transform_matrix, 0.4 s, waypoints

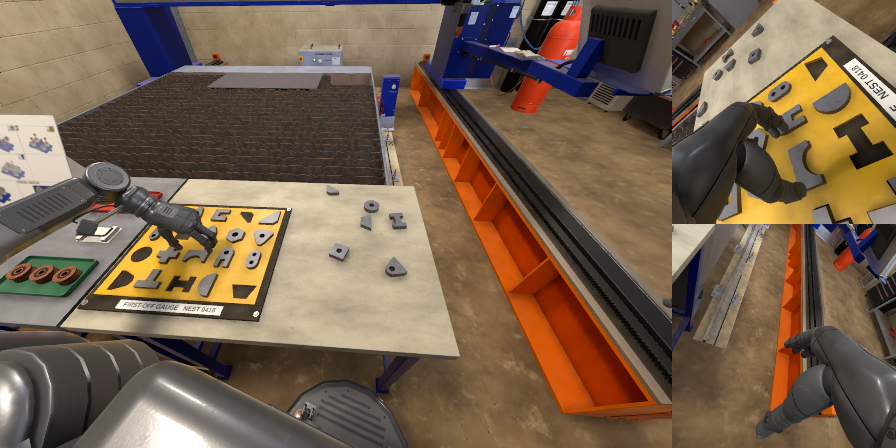R 331 -399 1063, 0 0 -100, 100 0 0, 96, tips 15 -12 123, 21 106 124, 4 106 125, -13 107 122, -28 104 102. L 295 516 917, 0 0 -100, -33 94 0, 70, tips 14 -4 124, 24 -89 126, 6 -88 125, -10 -42 59, -22 -40 53. Base. Head 20 45. Camera 82 29 1392, 64 24 -73, 34 -94 -1
right matrix: 0.000 1.000 -0.002 0.331 1.000 0.000 0.001 -0.399 0.001 -0.002 -1.000 1.063; gripper: 0.096; thumb: 0.015 -0.012 0.123; index: 0.021 0.106 0.124; middle: 0.004 0.106 0.125; ring: -0.013 0.107 0.122; little: -0.028 0.104 0.102
left matrix: -0.943 -0.334 -0.004 0.295 -0.334 0.943 -0.001 0.516 0.004 0.000 -1.000 0.917; gripper: 0.070; thumb: 0.014 -0.004 0.124; index: 0.024 -0.089 0.126; middle: 0.006 -0.088 0.125; ring: -0.010 -0.042 0.059; little: -0.022 -0.040 0.053
base: 0.000 0.000 0.000
head: 0.350 0.784

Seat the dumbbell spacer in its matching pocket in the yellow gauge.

right matrix: 0.000 1.000 -0.002 0.331 1.000 0.000 0.002 -0.399 0.002 -0.002 -1.000 1.063
left matrix: -0.772 -0.635 0.001 0.363 -0.635 0.772 0.003 0.415 -0.003 0.002 -1.000 0.928; gripper: 0.072; thumb: 0.015 -0.004 0.124; index: 0.024 -0.090 0.126; middle: 0.006 -0.089 0.125; ring: -0.010 -0.041 0.065; little: -0.021 -0.040 0.058
